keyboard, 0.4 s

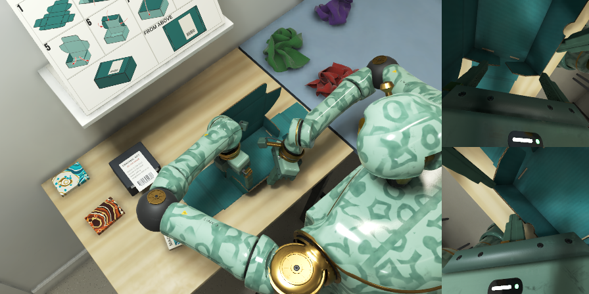R 118 1190 488, -35 90 -28, -12 25 96, 0. L 6 1163 504, 12 99 -11, 72 -16 -68, 109. Base. Camera 1253, -3 89 45, 100 3 0

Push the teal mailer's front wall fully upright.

R> a12 r3 w14
